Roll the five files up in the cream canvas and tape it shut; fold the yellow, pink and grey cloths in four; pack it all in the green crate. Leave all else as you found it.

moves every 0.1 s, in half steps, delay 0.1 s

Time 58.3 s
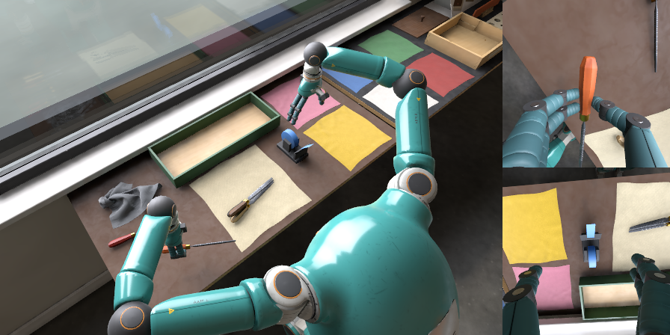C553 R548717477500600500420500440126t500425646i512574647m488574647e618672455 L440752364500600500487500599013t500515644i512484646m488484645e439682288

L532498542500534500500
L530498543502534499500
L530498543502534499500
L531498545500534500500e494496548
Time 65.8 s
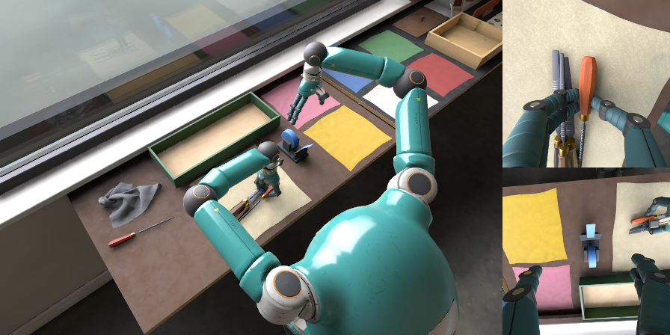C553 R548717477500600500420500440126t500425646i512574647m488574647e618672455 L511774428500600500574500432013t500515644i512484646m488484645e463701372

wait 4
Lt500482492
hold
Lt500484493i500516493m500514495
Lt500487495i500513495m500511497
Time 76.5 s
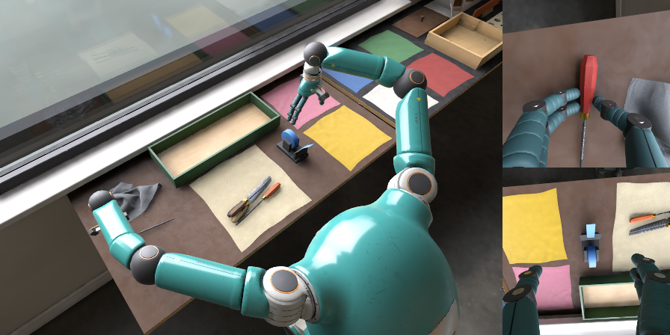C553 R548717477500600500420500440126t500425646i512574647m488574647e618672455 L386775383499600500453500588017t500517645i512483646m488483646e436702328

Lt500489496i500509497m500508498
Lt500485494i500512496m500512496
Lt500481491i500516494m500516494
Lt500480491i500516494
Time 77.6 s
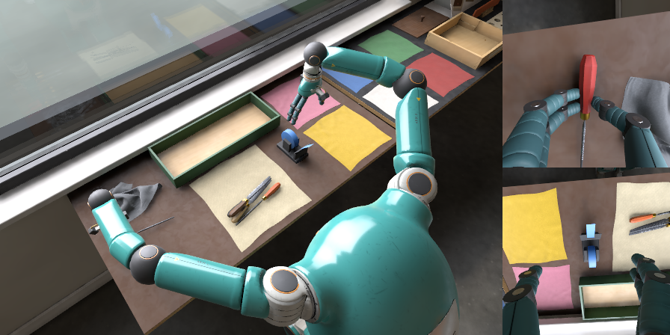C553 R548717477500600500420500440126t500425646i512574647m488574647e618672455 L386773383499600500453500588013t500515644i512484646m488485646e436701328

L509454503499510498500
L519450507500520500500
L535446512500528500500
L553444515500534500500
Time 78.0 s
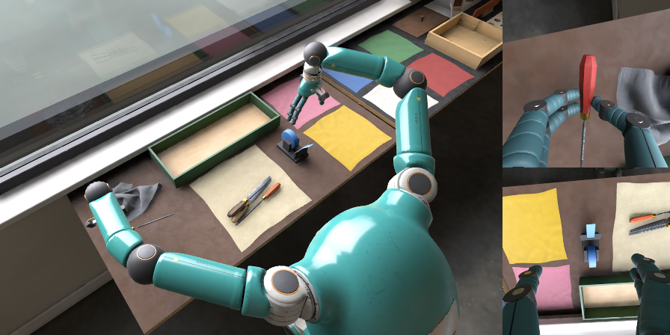C553 R548717477500600500420500440126t500425646i512574647m488574647e618672455 L388763384500600500460500591013t500515644i512484646m488485646e435696326

L562454518500534500500
L564468517499534498500
L560482518499534498500
L559490521500534500500e503486495
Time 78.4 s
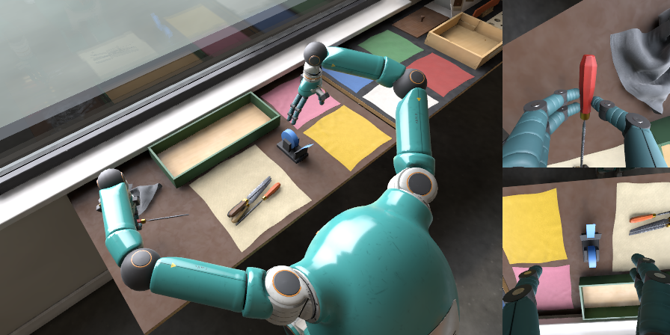C553 R548717477500600500420500440126t500425646i512574647m488574647e618672455 L401753387500600500484500599013t500515644i512484646m488485646e435689320

L559496521500534500500e503484497
L561498520499534498500
L564496524501534497500
L565498525499534498500
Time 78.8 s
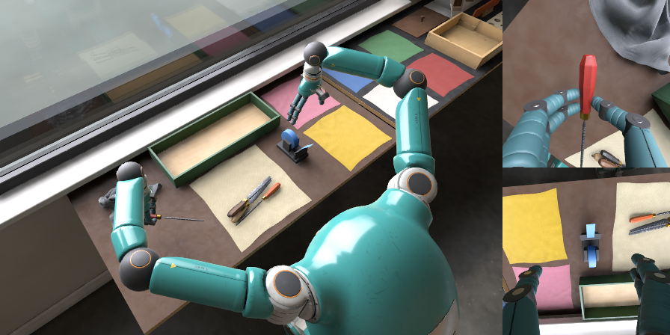C553 R548717477500600500420500440126t500425646i512574647m488574647e618672455 L414751392499600500511500599013t500515644i512484646m488485646e436687320

L565496525500534500500
L565498525500536500500
L565498527501534497500
L565498527501534497500
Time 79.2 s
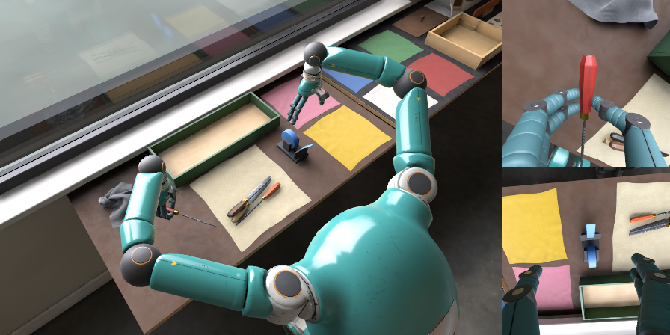C553 R548717477500600500420500440126t500425646i512574647m488574647e618672455 L429751397499600500537501593013t500515644i512484646m488485646e436686322

L565498525500534500500
L563498526500534500500
L561500527500534500500
L560500525500534500500e509494529
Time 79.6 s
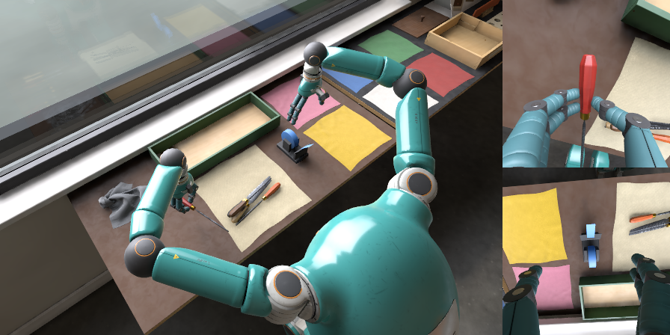C553 R548717477500600500420500440126t500425646i512574647m488574647e618672455 L443750403500600500560500580013t500515644i512484646m488485646e437686328

L558500523499534498500e510494530
L554498525501534497500e510496532
L552500523502534499500e510500530
L551500521500534500500
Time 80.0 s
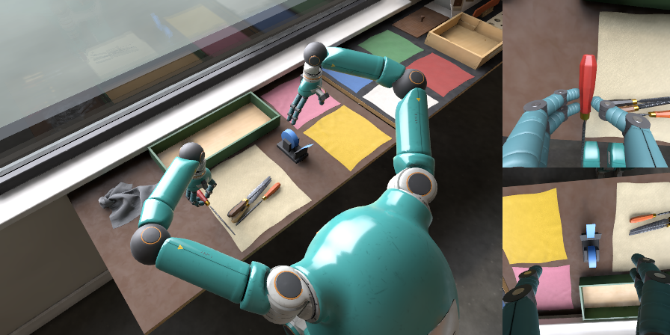C553 R548717477500600500420500440126t500425646i512574647m488574647e618672455 L456750408500600500578500562013t500515644i512484646m488485646e439686335

L548500520500534500500
L547500521502534499500
L547502521500536500500
L545502521500536500500
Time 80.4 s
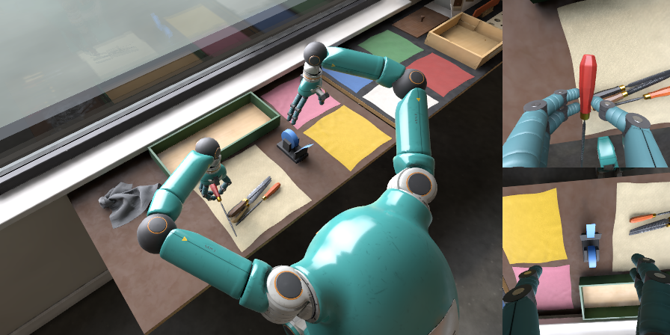C553 R548717477500600500420500440126t500425646i512574647m488574647e618672455 L467750413500600500592500539013t500515644i512484646m488485646e442686342

L545502521502534499500
L544504520500534500500
L542506518500534500500
L542504518502534499500t500480491m500517493
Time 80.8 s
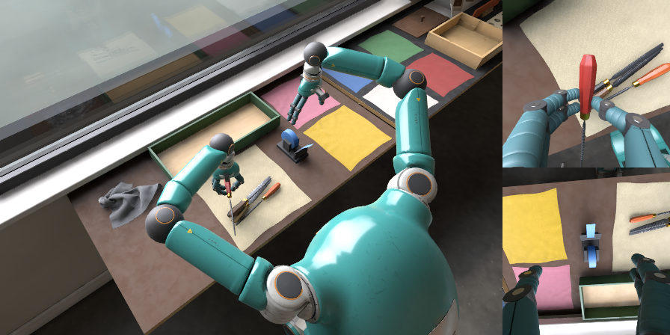C553 R548717477500600500420500440126t500425646i512574647m488574647e618672455 L477751417500600500599500513013t500515644i512484646m488485646e445687349

L542506518500534500500
L540506519500534500500
L538506519500534500500
L537508518500534500500e519500526
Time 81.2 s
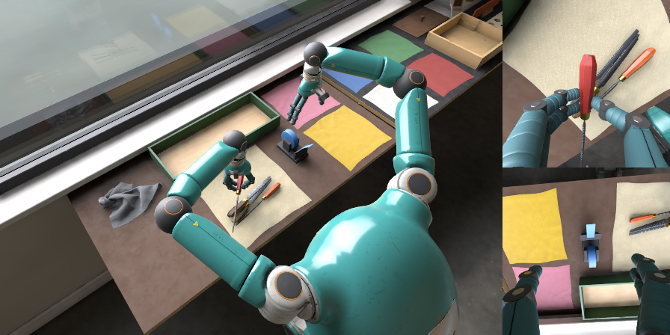C553 R548717477500600500420500440126t500425646i512574647m488574647e618672455 L486752421500600500599500487013t500515644i512484646m488485646e449689356

L537508518502534499500
L535508518502534499500
L533508519500534500500
L533510517500534500500
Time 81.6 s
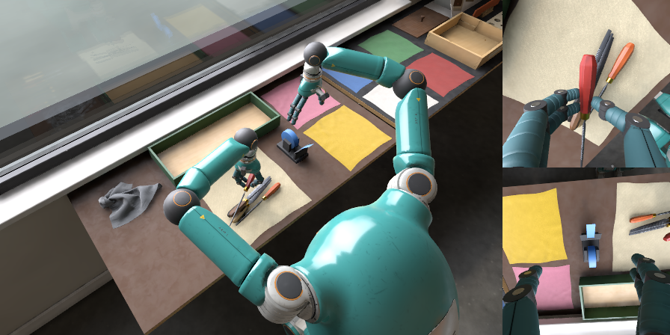C553 R548717477500600500420500440126t500425646i512574647m488574647e618672455 L494754425500600500592500461013t500515644i512484646m488485646e454690362

L532510515500534500500
L532510515502532499500
L530514516502520499500
L526520515499510498500
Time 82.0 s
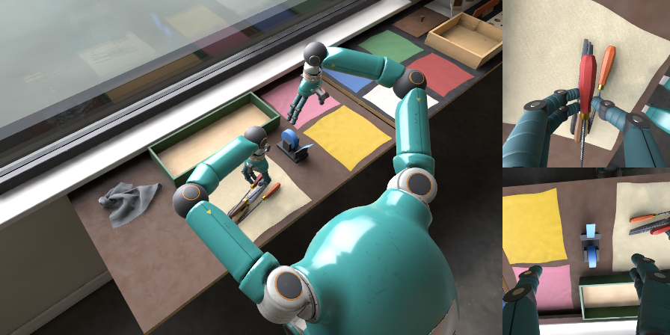C553 R548717477500600500420500440126t500425646i512574647m488574647e618672455 L502756429500600500579500439013t500515644i512484646m488485646e458692367

L523524512
L520526510500502500500
L518522509
L513516506
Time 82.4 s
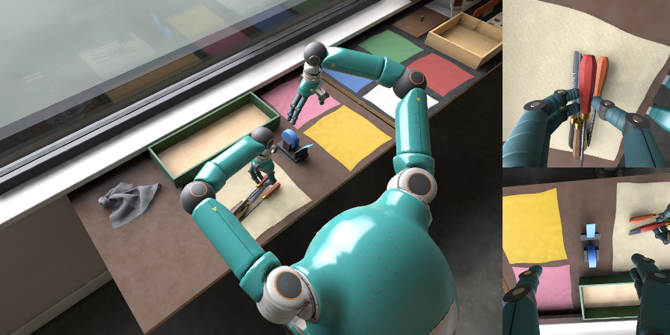C553 R548717477500600500420500440126t500425646i512574647m488574647e618672455 L507762431500600500576500435013t500515644i512484646m488485646e462695371

L505508503
hold
hold
L500500500
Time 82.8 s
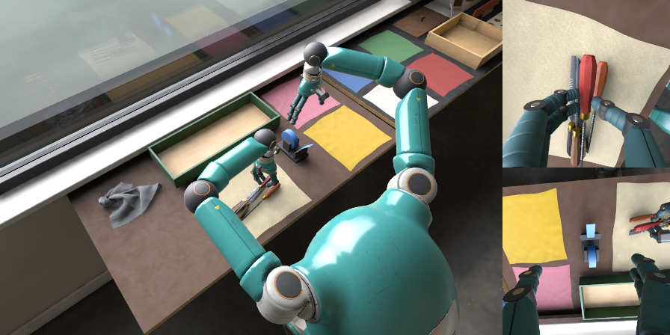C553 R548717477500600500420500440126t500425646i512574647m488574647e618672455 L509764432500600500576500435013t500515644i512484646m488485646e464696372

hold
L500502500
L500504500499500503500
L500508500495500504500
L501510502495500504500
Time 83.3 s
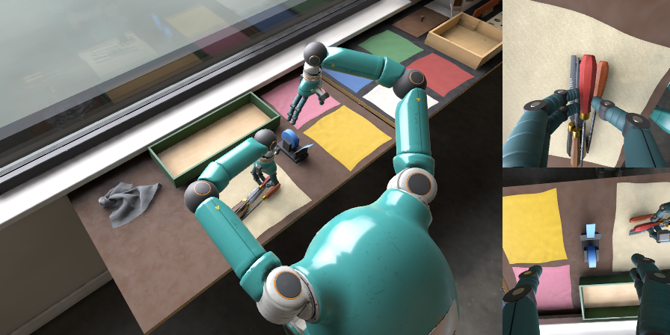C553 R548717477500600500420500440126t500425646i512574647m488574647e618672455 L509764432499600499576500435013t500515644i512484646m488485646e464697372

L503512501495502504500
L500514500494500506500
L500514500494500506500
L500510500495500504500
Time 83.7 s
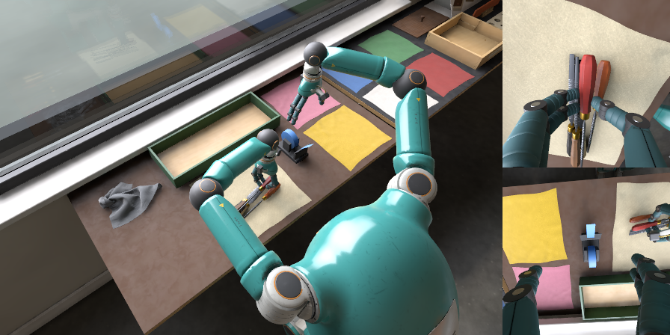C553 R548717477500600500420500440126t500425646i512574647m488574647e618672455 L509767432495600494576500435013t500515644i512484646m488485646e467698375

L500508500497500503500
L500506500
hold
L500502500
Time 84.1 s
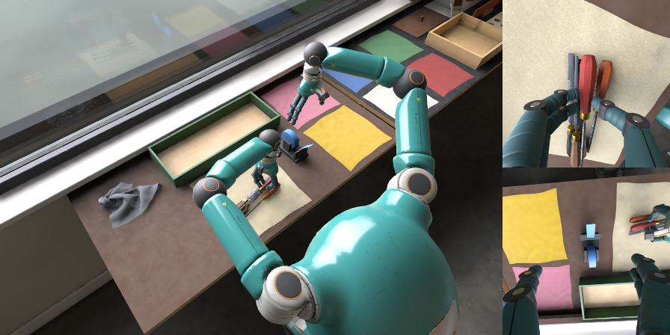C553 R548717477500600500420500440126t500425646i512574647m488574647e618672455 L509769432493599492576500435013t500515644i512484646m488485646e469699376

hold
L500500500498500501500
hold
hold
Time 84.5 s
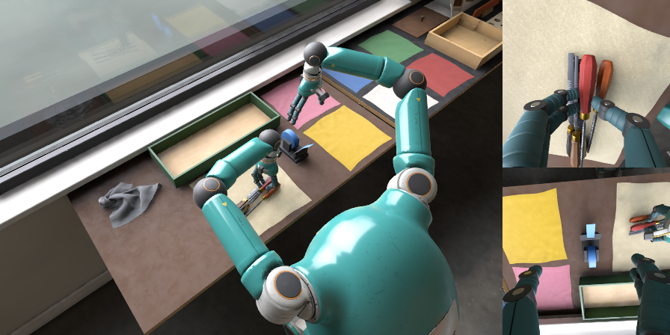C553 R548717477500600500420500440126t500425646i512574647m488574647e618672455 L509769432493599492576500435013t500515644i512484646m488485646e469699376

hold
L500502500
L500504500
L500504500
L500504500t500481491i500516494m500518492
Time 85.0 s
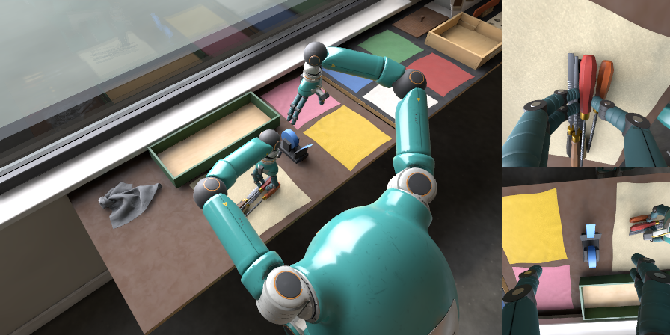C553 R548717477500600500420500440126t500425646i512574647m488574647e618672455 L509770432493599492576500435013t500515644i512484646m488485646e469699377

L500504500
L500504500
L500504500
L500506500
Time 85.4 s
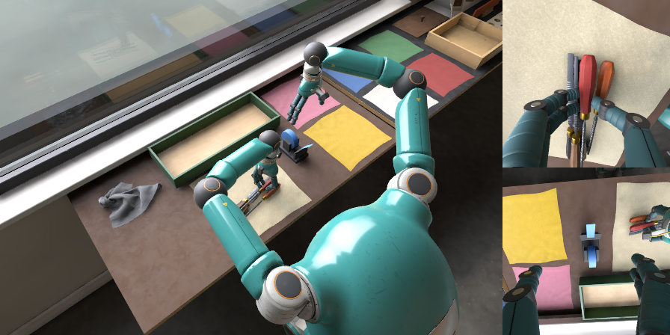C553 R548717477500600500420500440126t500425646i512574647m488574647e618672455 L509770432493599492576500435013t500515644i512484646m488485646e469699377

hold
L502504499
L500500500
hold
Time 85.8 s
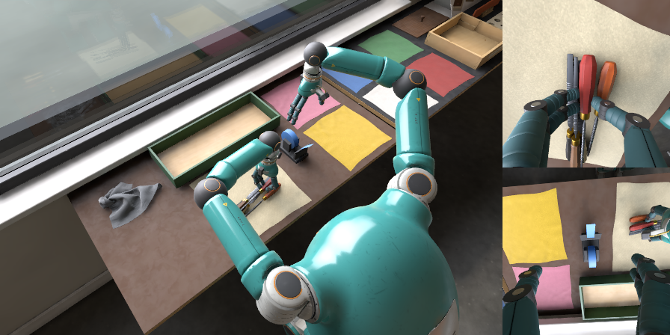C553 R548717477500600500420500440126t500425646i512574647m488574647e618672455 L509771432493599492576500435013t500515644i512484646m488485646e469700377

hold
hold
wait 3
Lt500484493i500514495m500516493
Lt500485494i500512496m500514494
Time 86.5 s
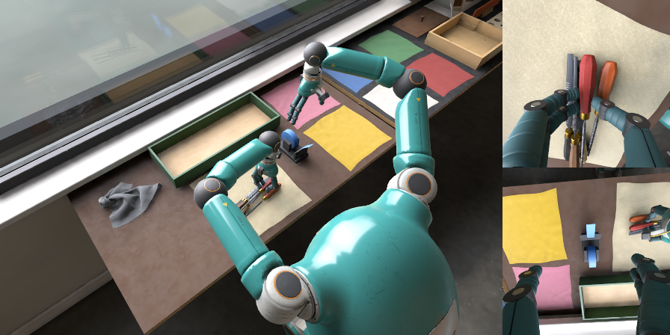C553 R548717477500600500420500440126t500425646i512574647m488574647e618672455 L509771432493599492576500435013t500515644i512484646m488485646e469700377

Lt500490496i500509497m500511496
Lt500493497i500506498m500508497
L502498499t500497499i500503499m500503499
Lt500499500i500499500m500499500
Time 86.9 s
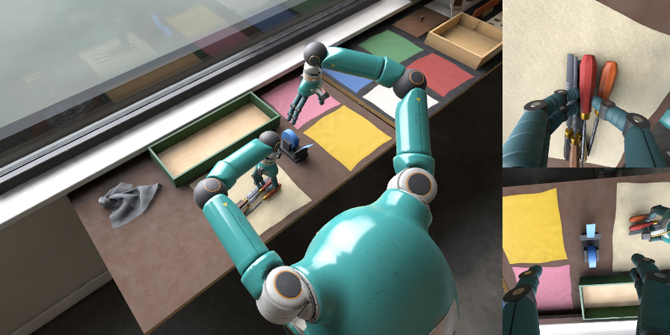C553 R548717477500600500420500440126t500425646i512574647m488574647e618672455 L509771432493599492576500435014t500516645i512484646m488485646e469700377

Lt500501500i500498500m500498500
L500500500t500499500i500500499m500500499
Lt500501500i500499500m500499500
Lt500503499i500497500m500497500
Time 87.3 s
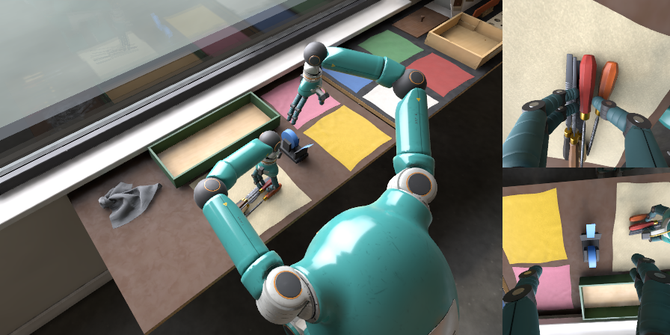C553 R548717477500600500420500440126t500425646i512574647m488574647e618672455 L509771432493599492576500435017t500517645i512482646m488483645e469700377

hold
Lm500498500
Lt500501500
Lt500503500i500497500m500498500
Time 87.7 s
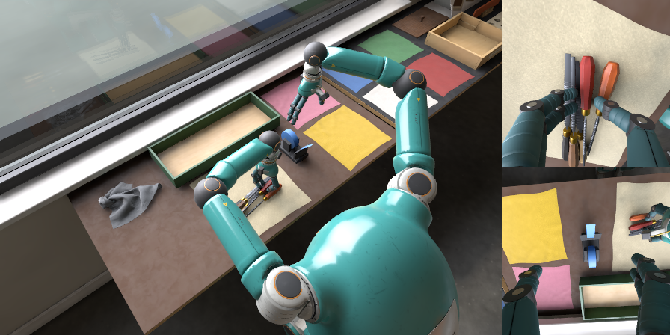C553 R548717477500600500420500440126t500425646i512574647m488574647e618672455 L509771432493599492576500435023t500520644i512479646m488480646e469700377

Lt500504501m500497500
L500500500502502499500t500504501i500497500m500496501
L500498500503504497500t500506501i500496500m500495501
L501496502503504497500i500497500
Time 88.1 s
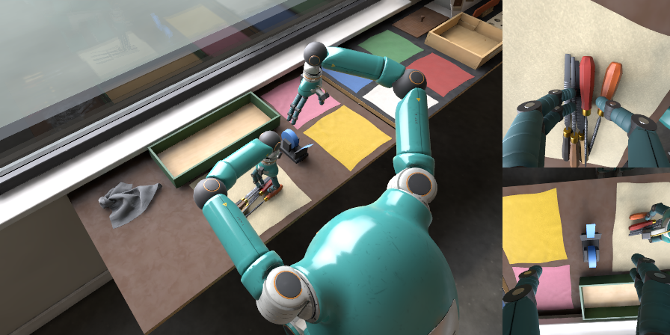C553 R548717477500600500420500440126t500425646i512574647m488574647e618672455 L509771432493600493575500434029t500523645i512477646m488477646e469700377

L501494502503504497500t500507500i500495500m500494500
L503494503505504496500t500503500i500497500m500497500
L503494503505504496500t500505500i500495500m500494500
L503492503503504497500t500503500i500497500m500497500
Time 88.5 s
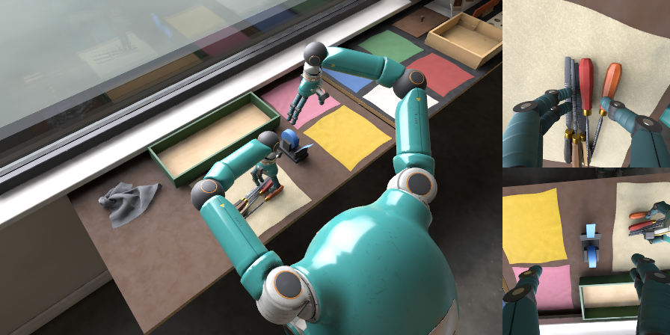C553 R548717477500600500420500440126t500425646i512574647m488574647e618672455 L509770433496600496573500432040t500529645i512472646m488472647e467699375

L502492506503504497500t500506500i500494500m500494500
L504494505503506497500t500503500i500497500m500497500
L504496505503506497500t500505500i500494500m500494500
L504496505505504496500t500503500i500497500m500497500
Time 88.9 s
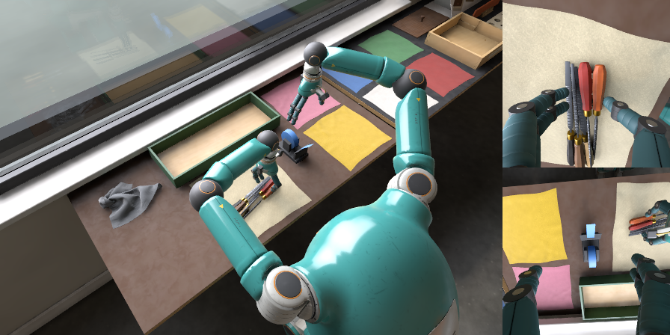C553 R548717477500600500420500440126t500425646i512574647m488574647e618672455 L510768434498600498570500429050t500534645i512467646m488467647e467699375

L503496503t500506500i500494500m500494500
L503498503501502497500t500503500i500497500m500497500
L505500503t500506500i500494500m500494500
L505500503t500502500i500497500m500497500
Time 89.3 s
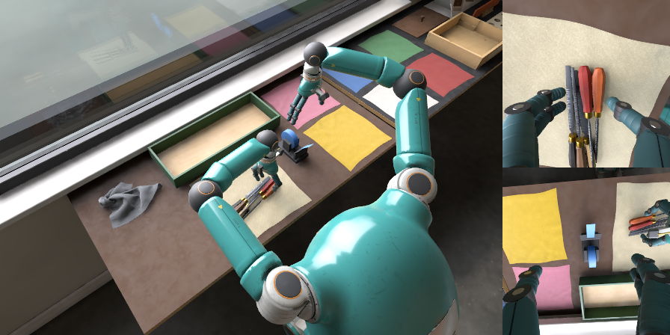C553 R548717477500600500420500440126t500425646i512574647m488574647e618672455 L511768435500600500569500428060t500539645i512462646m488462647e466699374

L503500503t500506500i500494500m500494500
L503500503t500502500i500498500m500498500
L503500503t500506500i500494500m500494500
L503500503t500502500i500498500m500498500
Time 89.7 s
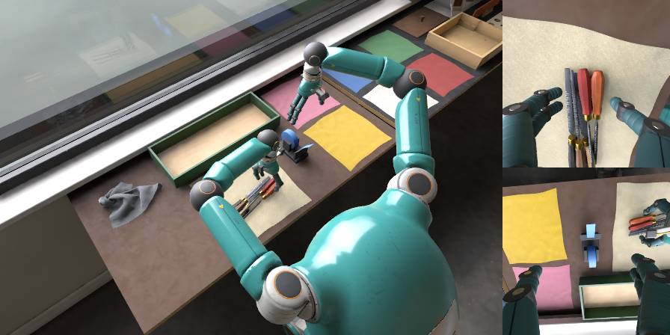C553 R548717477500600500420500440126t500425646i512574647m488574647e618672455 L512768435500600500569500427069t500544645i512457646m488457647e467699375

L503500503t500506500i500493500m500493500
L505500503t500505500i500495500m500495500
hold
hold
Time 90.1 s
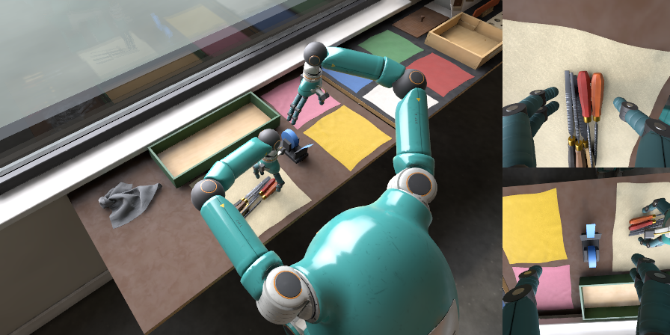C553 R548717477500600500420500440126t500425646i512574647m488574647e618672455 L513768436500600500569500427082t500550645i512451647m488451647e468700375

hold
L501504502500502500500
L501510502500504500500t500501500i500499500m500499500
L500518500500504500500
L498522501500504500500i500499500m500499500
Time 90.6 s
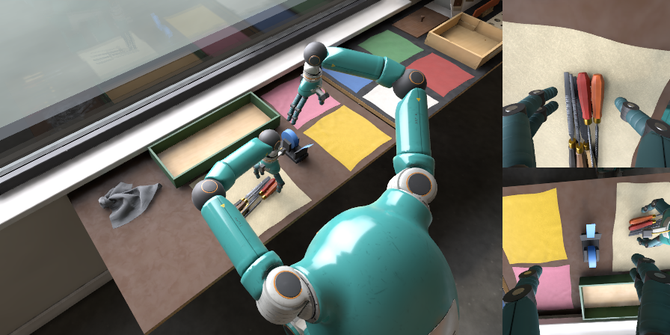C553 R548717477500600500420500440126t500425646i512574647m488574647e618672455 L513769436500600500567500426084t500551645i512450647m488450647e468700376

L498522501500506500500
L500520500500506500500t500499500i500501500m500501500
L500512500500506500500
L500506500
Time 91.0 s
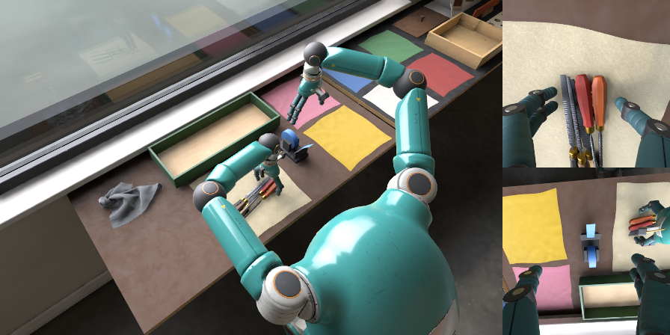C553 R548717477500600500420500440126t500425646i512574647m488574647e618672455 L513774436500600500564500423084t500551645i512450647m488450647e468703376

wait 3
Lt500496500i500503500m500503500
Lt500498500i500502500m500502500
Lt500496500i500504500m500503500
Lt500499500m500503500
L499500498t500498500i500503500
